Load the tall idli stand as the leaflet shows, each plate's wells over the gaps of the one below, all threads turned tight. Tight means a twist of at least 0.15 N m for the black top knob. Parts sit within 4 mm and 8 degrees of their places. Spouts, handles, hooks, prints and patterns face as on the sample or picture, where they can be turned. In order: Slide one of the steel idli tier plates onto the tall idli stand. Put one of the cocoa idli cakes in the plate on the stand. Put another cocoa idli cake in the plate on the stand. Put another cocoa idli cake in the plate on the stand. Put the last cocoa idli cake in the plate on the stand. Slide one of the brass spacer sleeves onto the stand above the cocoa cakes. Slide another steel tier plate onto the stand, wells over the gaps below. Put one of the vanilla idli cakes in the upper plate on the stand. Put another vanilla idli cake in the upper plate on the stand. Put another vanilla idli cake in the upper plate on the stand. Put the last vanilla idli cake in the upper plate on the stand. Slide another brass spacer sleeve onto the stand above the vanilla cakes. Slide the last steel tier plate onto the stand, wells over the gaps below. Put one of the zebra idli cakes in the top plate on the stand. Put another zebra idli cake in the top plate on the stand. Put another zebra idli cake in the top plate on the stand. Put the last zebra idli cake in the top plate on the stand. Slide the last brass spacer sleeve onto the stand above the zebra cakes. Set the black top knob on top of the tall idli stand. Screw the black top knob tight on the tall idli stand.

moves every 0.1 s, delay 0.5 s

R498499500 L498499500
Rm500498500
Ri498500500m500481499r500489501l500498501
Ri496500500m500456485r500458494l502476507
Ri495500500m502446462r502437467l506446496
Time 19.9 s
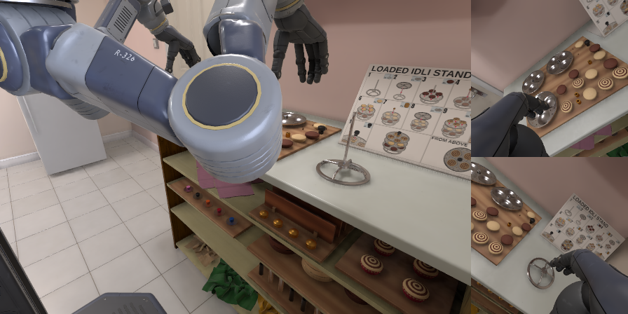C526 R531520380500600500571500570096t515488623i521606624m504606625r487607622l472604602e500518302 L462525447500600500429500430096t515512623i521394624m504394625r487393622l472396602e424525376

Rm502461457r503451448l507440468
Ri498500500m502484470l505463455
Rl501490466
Rm500499494l500500486
Rm500500496r500500498l500502495
R499496500m500500497r500501496l500501497 L499497500
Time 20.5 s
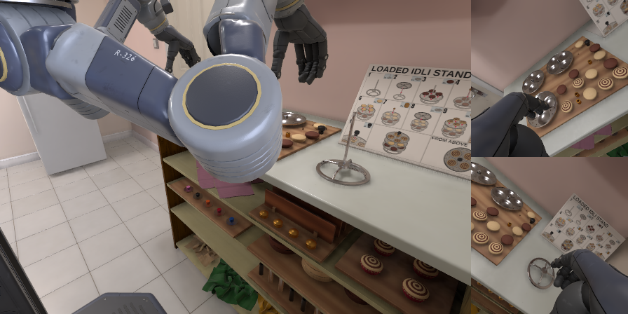C526 R531520380500600500571500570080t515488623i517606624m504560608r488560612l474575609e500518302 L462525447500600500429500430096t515512623i521394624m504394625r487393622l472396602e424525376

R499489500r500501496e500491500 L499490500e500491500
R498482500r500500498e499483500 L498483500e499483500
R498480500r500500499e499480499 L497480500e499480500
R498484500e500484500 L498484500e500484500
R498490500 L499491500e500491500
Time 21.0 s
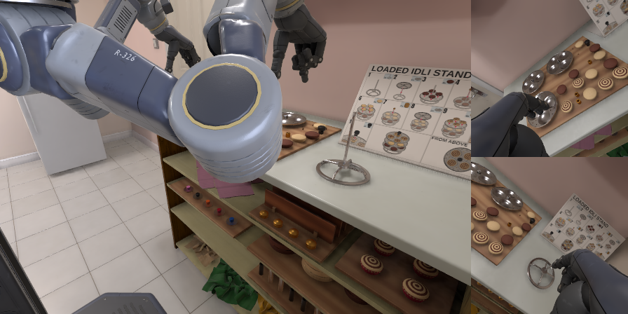C526 R531520380500600500571500570072t515488623i515605624m506544576r490539570l479538562e500518302 L462525447500600500429500430096t515512623i521394624m504394625r487393622l472396602e424525376

L499497500
hold
hold
hold
B501500501
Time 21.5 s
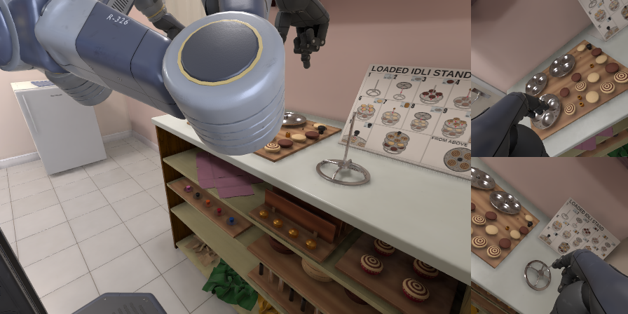C526 R531512380500600500571500570072t515488623i515606624m506544574r490540566l478539560e500510302 L462517447500600500429500430096t515512623i521394624m504394625r487393622l472396602e424517376

B508502503
B519506507
B530509511
B539512515
B546514518
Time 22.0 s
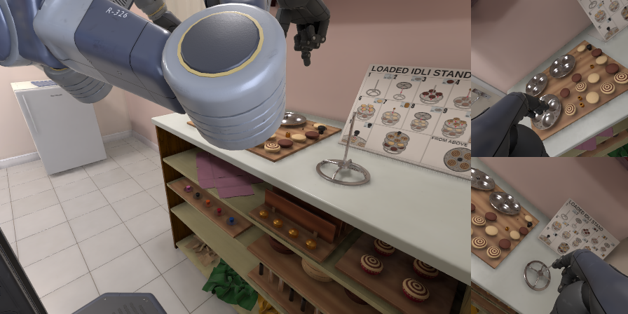C526 R531512380500600500571500570072t515488623i515606624m506544574r490540566l478539560e500509302 L462517447500600500429500430096t515512623i521394624m504394625r487393622l472396602e424516376

B549515520
B550515520
B547514518
B541512516
B533510513
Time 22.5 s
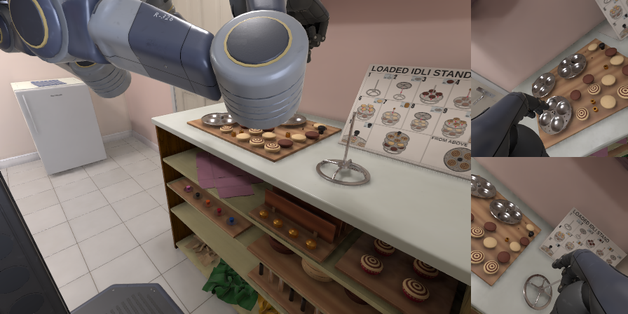C526 R537512399500600500568500573072t515488623i515606624m506544574r490540566l478539560e508509317 L466517463500600500432500427096t515512623i521394624m504394625r487393622l472396602e430516389

B524507510
B513504505
hold
hold
hold
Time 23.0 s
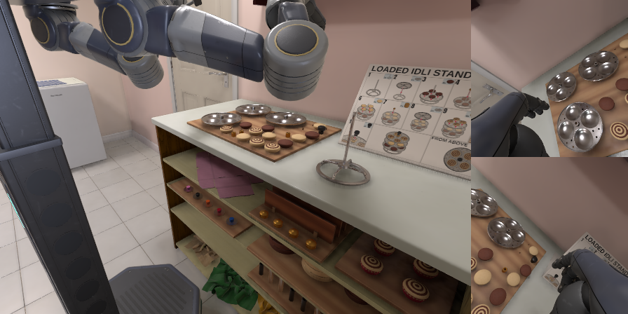C526 R547512434500600500563501578072t515488623i515606624m506544574r490540566l478539560e523509350 L471517493500600500437500423096t515512623i521394624m504394625r487393622l472396602e440516416

hold
hold
hold
hold
hold
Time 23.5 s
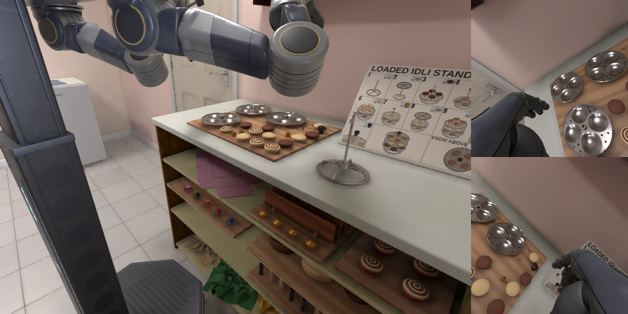C526 R547511439500600500562500578072t515488623i515606624m506544574r490540566l478539560e527509358 L471516497500600500438500422096t515512623i521394624m504394625r487393622l472396602e442516423

hold
hold
R500504507501501501500t500508502i500492502 L491500504500499500500
R501510515502502502500t500512501i500489501 L481500508500497500500
R503516523503503503500t500511501i500488501 L469500513500495500500
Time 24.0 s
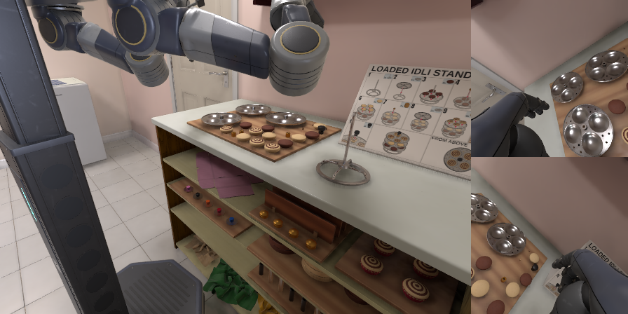C526 R548512440500600500562500579072t515488623i515606624m506544574r490540566l478539560e527509359 L472517498500600500438500422096t515512623i521394624m504394625r487393622l472396602e443516423

R504521530504504504500t500511500i500488500 L459499516500493500500
R505525535505505504500t500511500i500488500 L453499518500493500500e506488508
R506528538506505504500t500511500i500488500 L450499520500492500500e508480507
R506528539507505505500t500511500i500488500 L449500520500492500500e509483516
R506528539507506505500t500510500i500488500 L449500520500492500500e509487527
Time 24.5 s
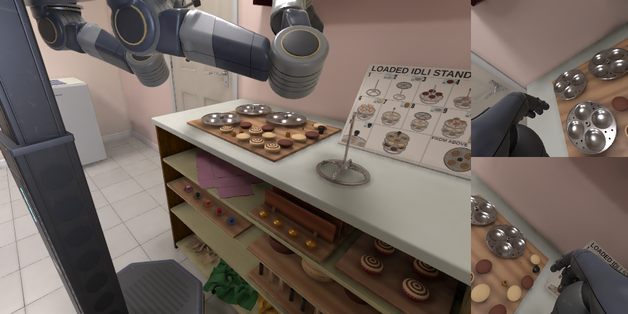C526 R548514443498600501563500578060t515495625i515598626m506544574r490540566l478539560e527510361 L468517499500600500439500420096t515512623i521394624m504394625r487393622l472396602e443516424

R506529539506506505500t500509500i500495500 L449499520500491500500e509485530
R506529540506505505500t500505500i500498500 L449500521500491501500e508474528
R506529540507505505500t501507499i501489498m500500499r500500499l501500499 L448500520500492501500e507472532
R507528539507506505500t500502500i500497500m500499500r499500500l501500500 L449499519500492500500e504477541
R507529539507506505500t500508499i500493499m500500499r500500499l500500499 L449499520500492500500e501481548
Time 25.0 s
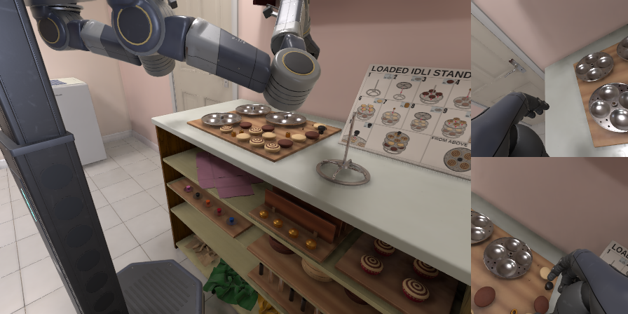C526 R552530465489598513570499571031t515514625i515576626m506544574r490540566l478539560e528519372 L441517511500600500452500412096t515512623i521394624m504394625r487393622l472396602e447510430

R506529539507506504500t501520495i502484495m500500497r500500497l500500498 L449500521500492500500e497481550
R506530538507506504500t499500500i499503500m500500501r500500501l501500500 L449500521500492501500e492483551
R506532535507506505500t499493501m500500502r500500501l500500501 L449499520501491501500e486485551
R505534527506506505500 L449500520501491500500e482484550
R503533518506505504500 L449500520500492500500
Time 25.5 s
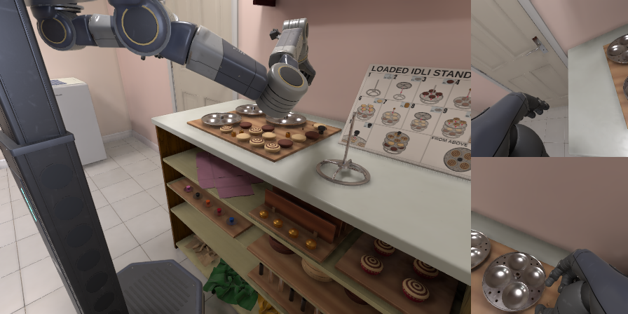C526 R557546487480595526577499563017t516523624i516567625m506543574r490540566l479539560e526527385 L414517523500600500467500405096t515512623i521394624m504394625r487393622l472396602e451497449

R501526509505504503500 L449499519500492500500
R500518502503503502500 L449499519501492500500
R499508499 L452499518501492501500e470492537
L458500516500493501500e474494529
L469500511500495500500e479496521
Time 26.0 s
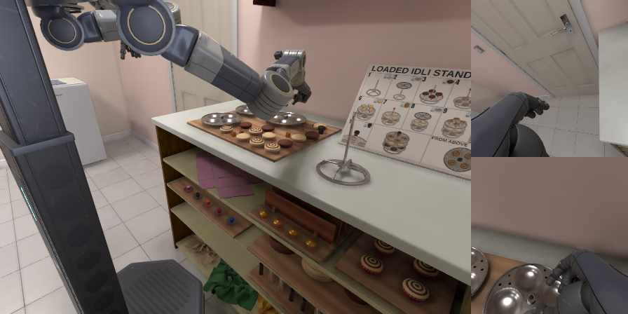C526 R560564506475589538584500555017t515524624i515569625m506543574r490540566l478539560e522532399 L386517535500600500483500401096t515512623i521394624m504394625r487393622l472396602e445487478

R500499499 L480499507501496500500e487499512
L490499503
hold
hold
hold
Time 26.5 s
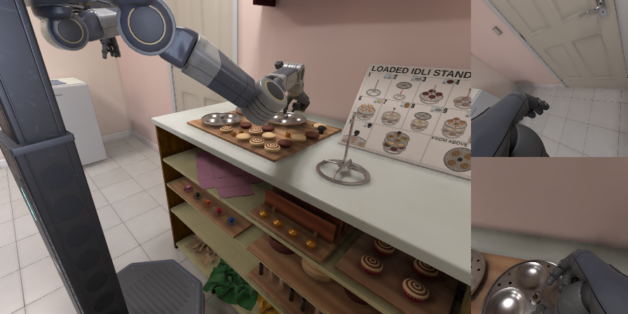C526 R560571508474587543585500552018t515523624i515570625m506543574r490540566l478539560e519537400 L361517545500600499497499400096t515512623i521394624m504394625r487393622l472396602e430481501

hold
R498498499
L499499498
hold
hold
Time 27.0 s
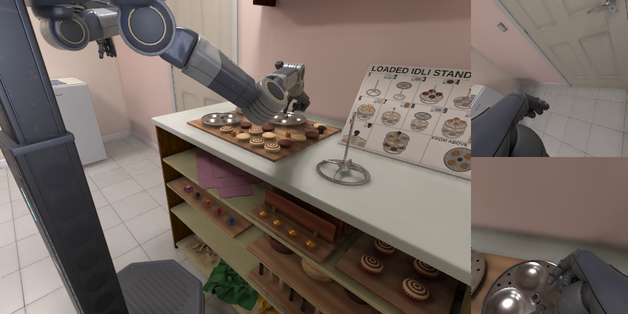C526 R560571508474587542585500552018t515523624i515570625m506543574r490540566l478539560e519537400 L358517547500600500499500400096t515512623i521394624m504394625r487393622l472396602e426480505

L499500499
hold
R498501500
R497505502
R497509504
R496512506
R496512506e498499506
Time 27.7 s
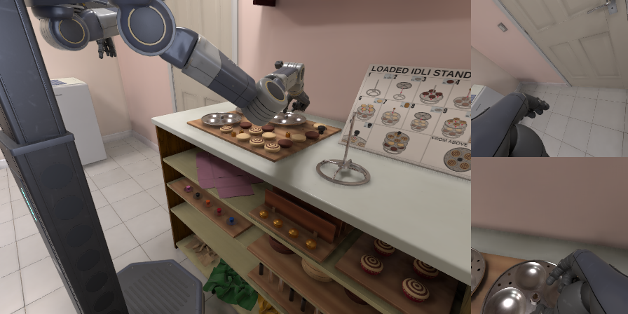C526 R560570508474587542585500552018t515523624i515570625m506543574r490540566l478539560e519537400 L358516546500600500499500400096t515512623i521394624m504394625r487393622l472396602e426480505

R496510504
R498506502
hold
hold
hold
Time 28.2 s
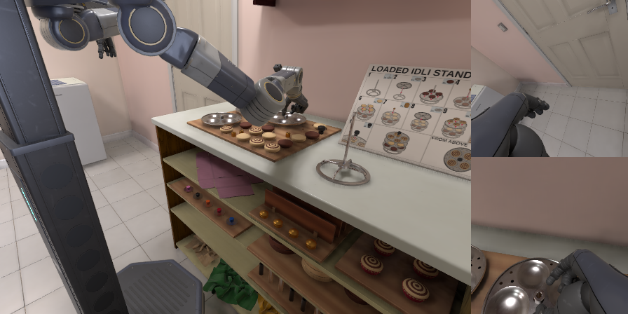C526 R559574510474587542585500552018t515523624i515570625m506543574r490540566l478539560e518538402 L358517546500600500499500400096t515512623i521394624m504394625r487393622l472396602e426480505

Rt501505500i500496500
hold
Rt500504500i500496500
Rt500503500i500496500
Rt500503500i500496500
Rt500503500i500496500
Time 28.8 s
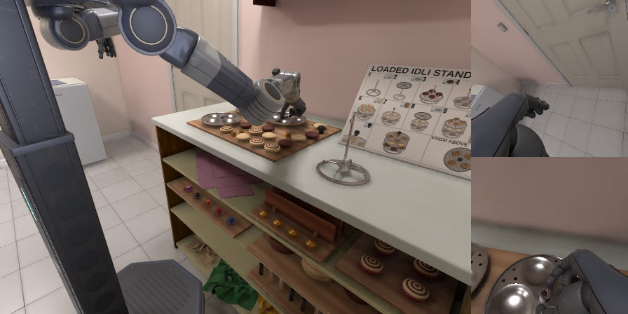C526 R558578511474587542585500552018t515523624i515570625m506543574r490540566l478539560e517538403 L358517546500600500499500400096t515512623i521394624m504394625r487393622l472396602e426480505

Rt500504500i500496500
Rt500504500i500496500
Rt500501499i500498499
Rt500506498i501493498m500500498r500500499l501500499
Rt501512496i502488496m500500497r500500497l501500497
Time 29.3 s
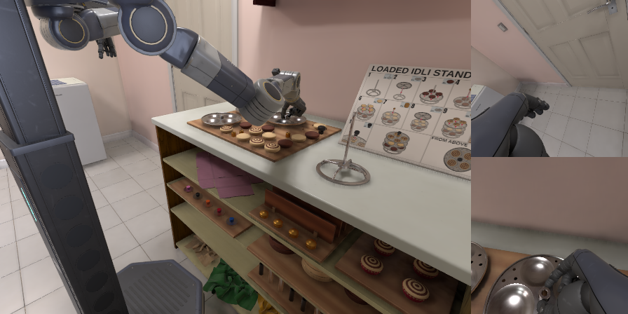C526 R558578511474587542585500552009t515529624i515564625m506543574r490540566l478539560e517538403 L358517546500600500499500400096t515512623i521394624m504394625r487393622l472396602e426480505

Rt501514496i502487496m500500497
Rm500500497r500500497l501500497
Rm500500497r500500497
Rm500500497l501501498
Rm500500497r500500497l500500498
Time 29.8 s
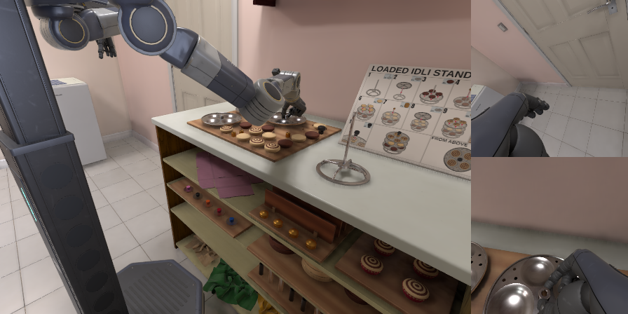C526 R558578511474587542585500552006t515531624i516561625m506544573r490540565l479539559e517538403 L358517546500600500499500400096t515512623i521394624m504394625r487393622l472396602e426480505

hold
R499494499m500500497r500501497l500500498
R499485499
R499472498m500500497l500501498
R499460495
R498455487500502500500m500501498r499501499l500501499e510488491
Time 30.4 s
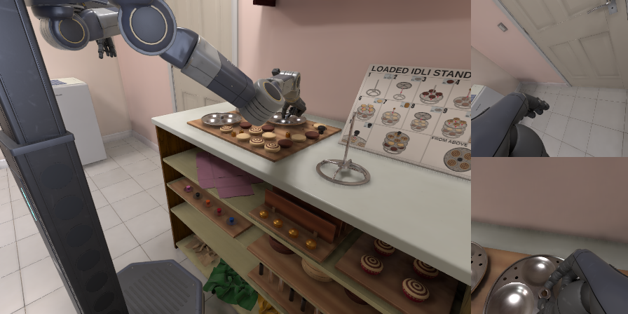C526 R558578511474587542585500552005t515532624i516560625m506544568r490540560l479539554e517538403 L358517546500600500499500400096t515512623i521394624m504394625r487393622l472396602e426480505

R495457477500507500500e509493482
R493465466500512500500e504501476
R492474457500515500500m500500499r500502499l500501499e499508472
R491481451500518501500e495512470
R490485447500519501500e492514471
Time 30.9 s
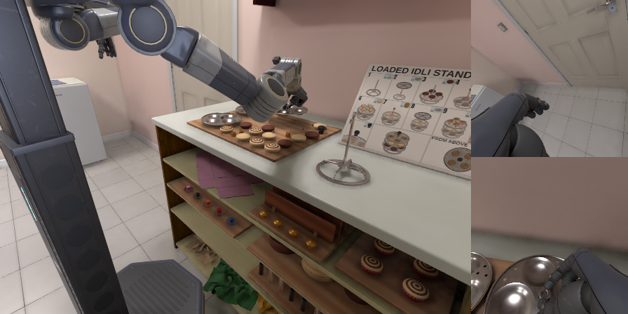C526 R558564510474587543586500552005t515532624i516560625m506544564r490541557l479540552e520535402 L358517546500600500499500400096t515512623i521394624m504394625r487393622l472396602e426480505

R490486446500518500500e490514472
R490487446499518500500e490512475
R489487446499519501500e490509478
R489486446500519501500e490508480
R490486446500518500500e490507482
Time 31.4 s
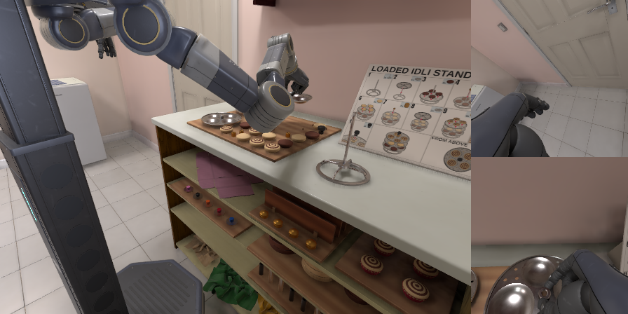C526 R555549489487586548596500527005t515532624i516560625m506545563r490543556l478542551e520537387 L358517546500600500499500400096t515512623i521394624m504394625r487393622l472396602e426480505

R490487446499518500500e492505484
R490486447499519501500e494502486
R490486447499519501500e495501487
R490487449499518501500e496501487
R491488454500516500500e502489479
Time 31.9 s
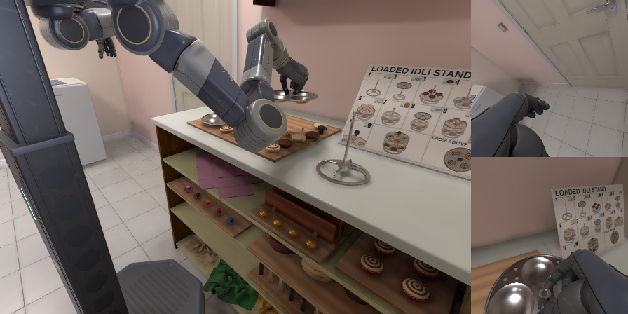C526 R550541460504586551600499492005t515532624i516560625m506545562r490543556l478542551e514543373 L358517546500600500499500400096t515512623i521394624m504394625r487393622l472396602e426480505

R493489461500513500500e510468463
R495492471499510501500e513460461
R496496481499506501500e507471475
R498498492e503486490
R499499499500501500500
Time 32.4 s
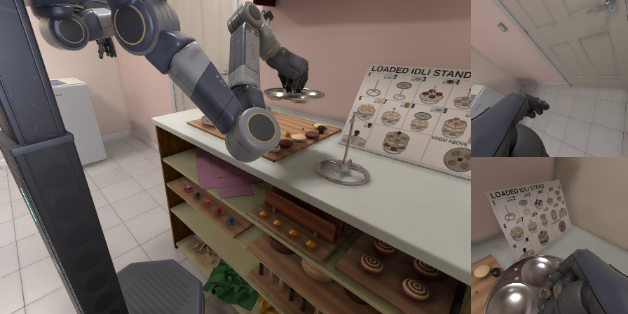C526 R545534431521586546591500459005t515532624i516560625m506545562r490543556l478542551e510545365 L358517546500600500499500400096t515512623i521394624m504394625r487393622l472396602e426480505

hold
hold
hold
R506499495e498493491
R514499490e495487481
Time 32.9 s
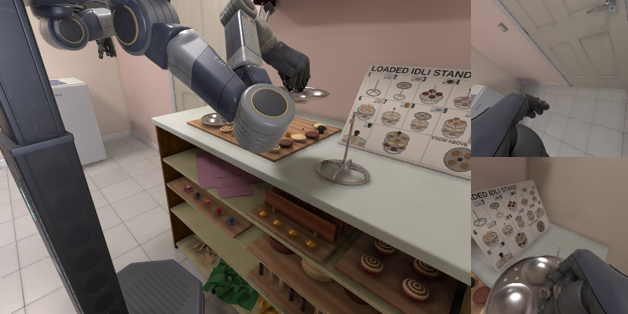C526 R543531420526586543585500447005t515532624i516560625m506545562r490543556l478542551e513532350 L358516546500600500499500400096t515512623i521394624m504394625r487393622l472396602e426480505

R525499484e490491478
R534499480e486498481
R540498476
R542498475
R541499476
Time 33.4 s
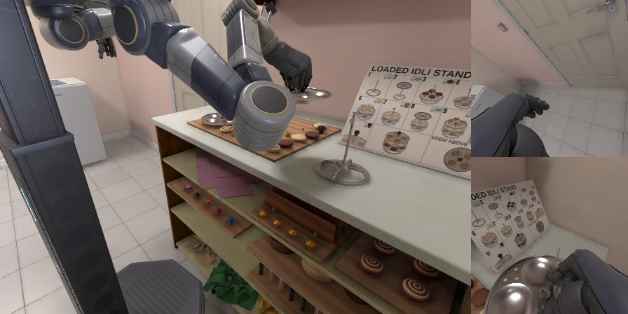C526 R545531420527587542585500447005t515532624i516560625m506545562r490543556l478542551e513531348 L358517546500600500499500400096t515512623i521394624m504394625r487393622l472396602e426480505

R537500478
R528501483
R518502488
R509505494
R503506497t502513496
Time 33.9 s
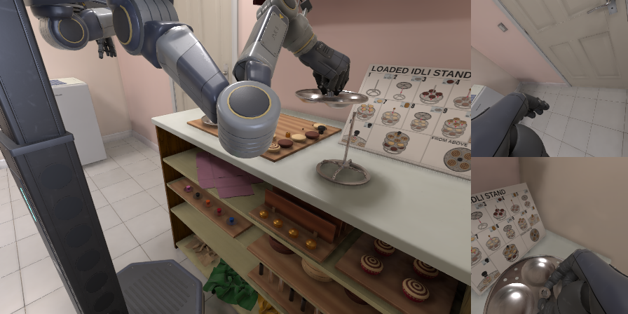C526 R566531408526587542585500447005t515532624i516560625m507545562r490543556l478542551e506529338 L358516546500600500499500400096t515512623i521394624m504394625r487393622l472396602e426480505

R500504499
hold
hold
hold
hold
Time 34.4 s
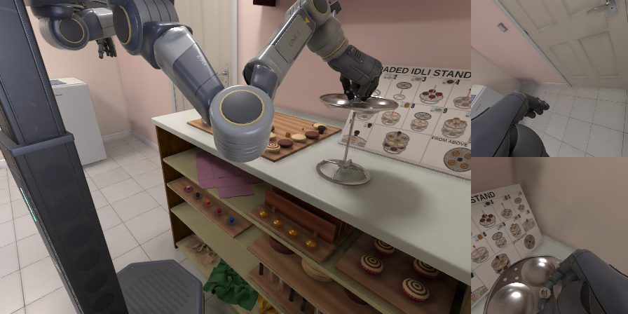C526 R578534401526587542585500447005t515532624i516560625m506545562r490543556l478542551e504530337 L358516546500600500499500400096t515512623i521394624m504394625r487393622l472396602e426480505

R498500500
R498502500
R499503500
R499504500
R499504499
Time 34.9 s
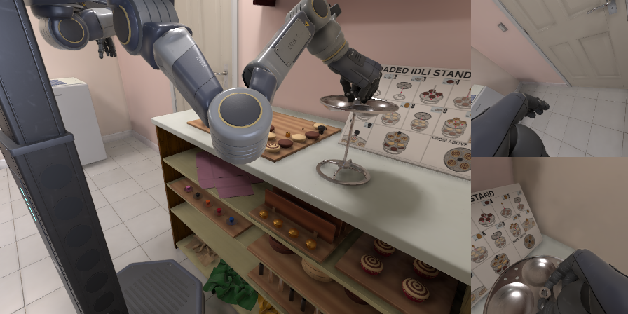C526 R578534401527587542585500447005t515532624i516560625m507545562r490543556l478542551e503531337 L358516546500600500499500400096t515512623i521394624m504394625r487393622l472396602e426480505

R498504499
hold
hold
hold
R499504500
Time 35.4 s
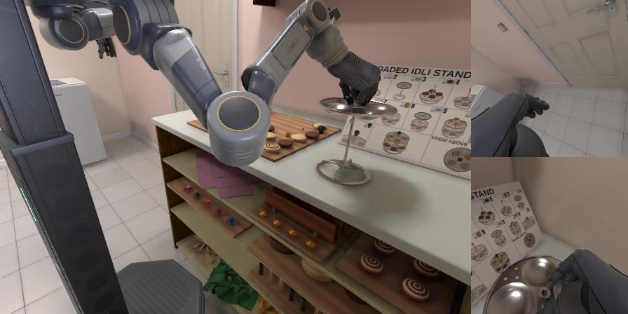C526 R578536401527587542585500447005t516532624i516560625m507545562r490543556l478542551e502532338 L358516546500600500499500400096t515512623i521394624m504394625r487393622l472396602e426480505

R499511500500499500500e496504499
R499517499e492507498
R499521499500499500500
R499526499500498500500
R498530499
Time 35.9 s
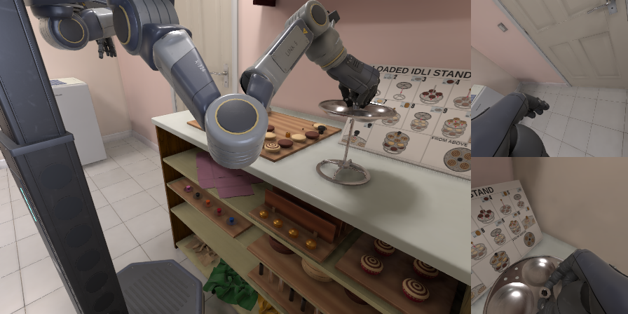C526 R578538401527587542585500447005t516532624i516560625m506545562r490543556l478542551e502533338 L358516546500600500499500400096t515512623i521394624m504394625r487393622l472396602e426480505

R498532500500499500500e483516502
R499533500500498500500e484513502
R499533499500498500500e484514503
R499531499500498500500e485513504
R499525499e488510504
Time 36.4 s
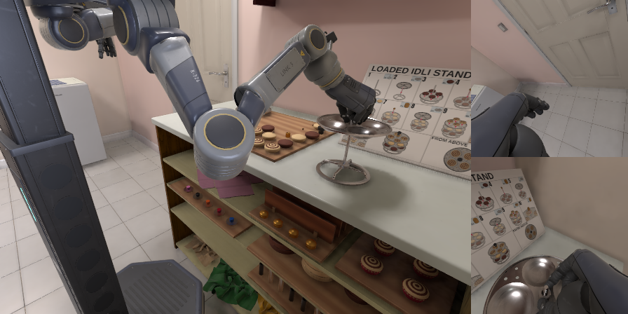C526 R578550401525587543586500449005t516532624i516560625m506545562r490543556l478542551e496539338 L358516546500600500499500400096t515512623i521394624m504394625r487393622l472396602e426480505

R498518500e492507503
R498512500
R499507500
R499503499
hold
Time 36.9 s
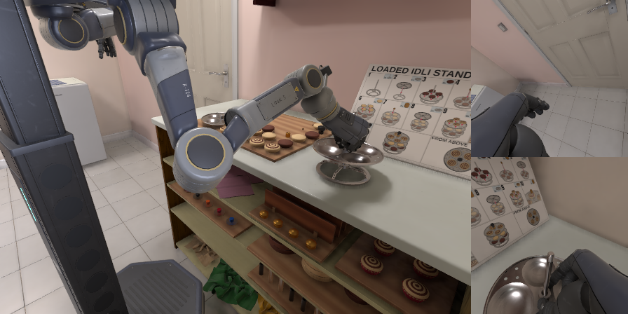C526 R578568401523587544588500452005t516532624i516560625m507545562r490543556l478542551e487547340 L358516546500600500499500400096t515512623i521394624m504394625r487393622l472396602e426480505

hold
hold
Rt501507498i501494498
Rt501500500i500499500
Rt500498500i500501500
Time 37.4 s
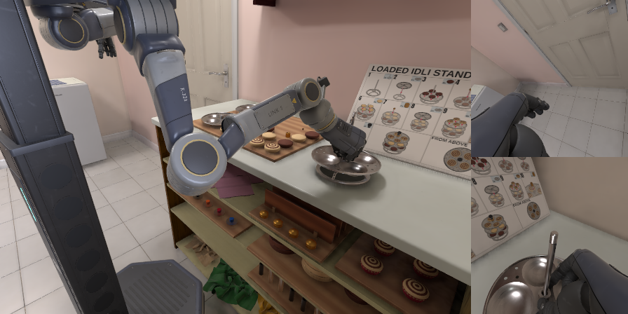C526 R578573401524587544588500452005t516532624i516560625m506545562r490543556l478542551e484550341 L358517546500600500499500400096t515512623i521394624m504394625r487393622l472396602e426480505

Rt500497500i500503500
Rt500497500i500504500
hold
Ri500502500m500500502r500500503l500499501
Ri500502500m500498507r500497506l501498505
Rt499499500m500499509r500499504l500499504
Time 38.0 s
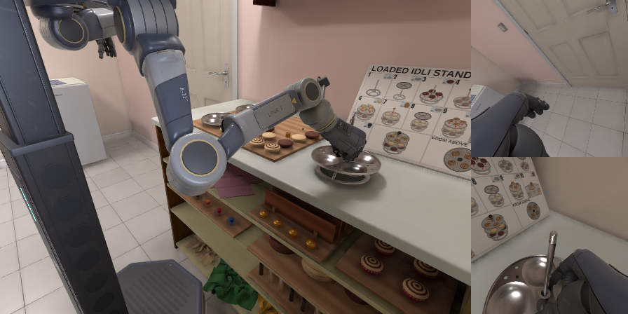C526 R578573401524587544588500452008t516530624i515562625m506545562r490543556l478542551e484550341 L358517546500600500499500400096t515512623i521394624m504394625r487393622l472396602e426480505

Rr500498505l501499506
Rm500500505r500499505
Rm500500502r500498503l501499504
Rm500500502r500500502
R499495500t500491500i500509500
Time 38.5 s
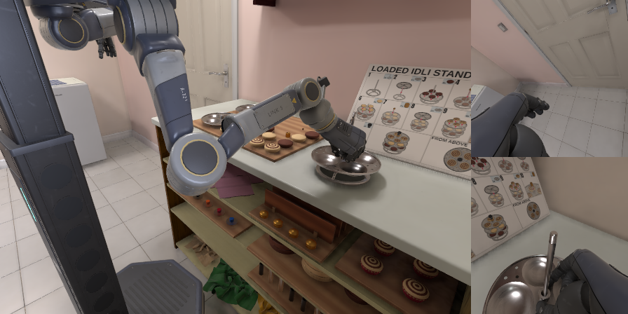C526 R578573401524587544588500452012t516528624i515567625m507543567r490541560l478540554e484550341 L358517546500600500499500400096t515512623i521394624m504394625r487393622l472396602e426480505

R499486500t500482500i500517500
R499474499t500478500i499521500
R499461499t500485500e517483492
R499452501e523477491
R499448502i500502500e527474493
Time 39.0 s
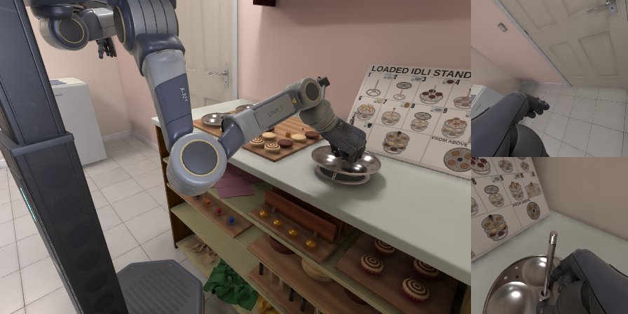C526 R578573401524587544588500452014t515527624i515568625m507543573r490540565l479539559e484550341 L358517546500600500499500400096t515512623i521394624m504394625r487393622l472396602e426480505

R498451511e531475500
R495459526500501500500e535477510
R493471540500502500500e538481521
R492484549500502500500e537485530
R492491553500503500500e535488537
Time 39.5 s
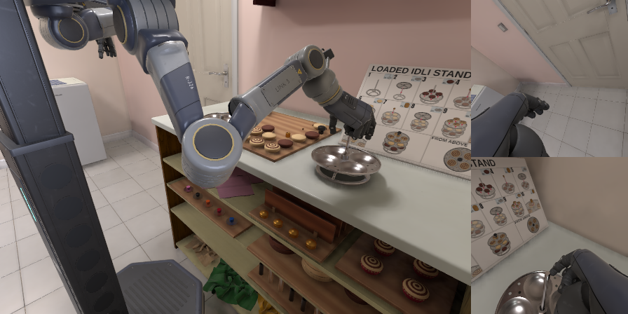C526 R578554401524587544588500452048t515504624i515590626m507543574r490540566l479539559e491543338 L358516546500600500499500400096t515512623i521394624m504394625r487393622l472396602e426480505

R492492553500503499500e532488542
R491497552500503499500e527490544
R491504552500503500500e522493545
R492515548500503500500e514499543
R493528542500504500500e506507537
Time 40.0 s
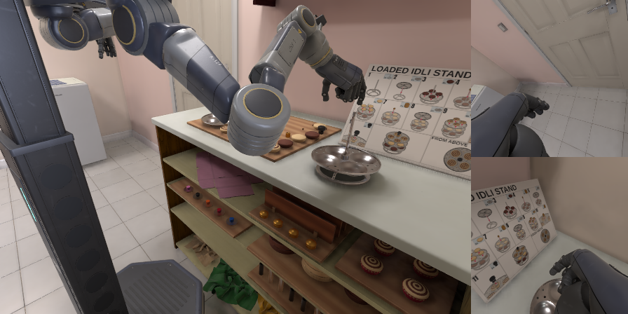C526 R575538420525587543586500450048t515503624i515591626m507543574r490540566l479539559e510531345 L358516546500600500499500400096t515512623i521394624m504394625r487393622l472396602e426480505

R493539532501504500500e498514529
R495546523501504500500e493518520
R497548514500504500500e491519513
R498547507500503499500e490518508
R498539503500502499500e491515504
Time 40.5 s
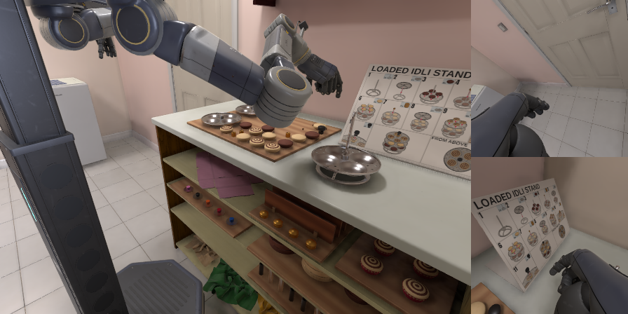C526 R572542448528587541583500444048t515503624i515591626m507543574r490540566l479539559e524527369 L358517546500600500499500400096t515512623i521394624m504394625r487393622l472396602e426480505

R498527501e493510502
R499514500
R499505499
hold
hold
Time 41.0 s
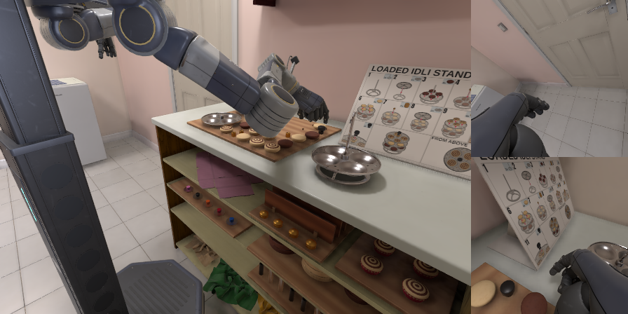C526 R571567458531587539579500439048t515503624i515591626m507543574r490540566l479539559e521536379 L358517546500600500499500400096t515512623i521394624m504394625r487393622l472396602e426480505

R501503501t500505500i500497500
R503508503i500496500
R503511505t500505500i500496500
R503511505t500505500i500496500
R503510504i500496500
R502509503t500504500i500496500
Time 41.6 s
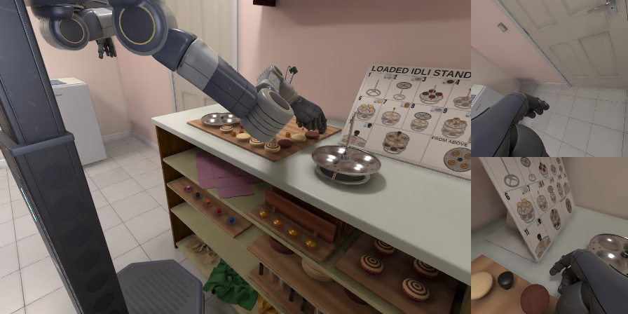C526 R570573458531587539579499438048t515503624i515591626m507543574r490540566l479539559e519539379 L358517546500600500499500400096t515512623i521394624m504394625r487393622l472396602e426480505

R501505502t500503500i500496500
R500500500500501500500t500503500i500495500
Rt500503500i500495500
R499499499t500504500i500495500
Rt500501500i500499500
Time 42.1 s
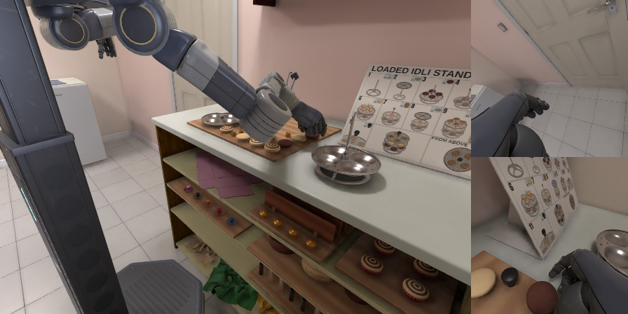C526 R572578461531587539579500438039t515510624i515585626m507543574r490540566l479539559e518540382 L358517546500600500499500400096t515512623i521394624m504394625r487393622l472396602e426480505

Rt501505499i501495499m500500499r500500499l500500499
Rm500500497r500500497l500500497
Rt500506499i500493499
Rt500506500i500494500m500500497r500500497l501500497
R499498499m500500497r500500497l501501498
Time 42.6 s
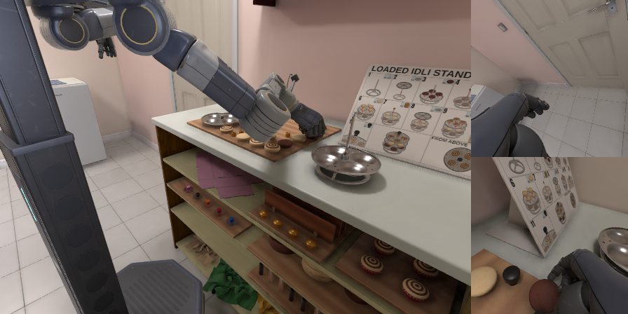C526 R573580462531587539578500438031t515514624i515578626m507543574r490540566l479539559e518541383 L358517546500600500499500400096t515512623i521394624m504394625r487393622l472396602e426480505

R499490499m500500497
R500480499m500500497r500501498l500501498e506491499
R499468494e509487496
R498461486500501500500e508488491
R496467471501506501500t500507499i501493499m500501499r500501499e503495484
R493479456502512501500e496502478
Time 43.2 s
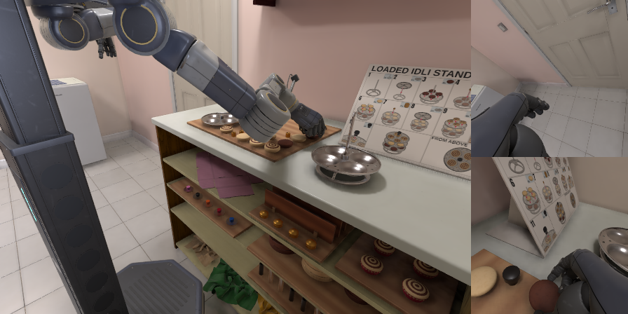C526 R573580462531587539578500438029t515516624i515577626m507543570r490540562l479539556e518541383 L358517546500600500499500400096t515512623i521394624m504394625r487393622l472396602e426480505

R492490448502515501500e490508473
R492496446501514501500e487509472
R492498446501514501500e485510471
R492499446501514502500e482510471
R492499446501514502500e481509472
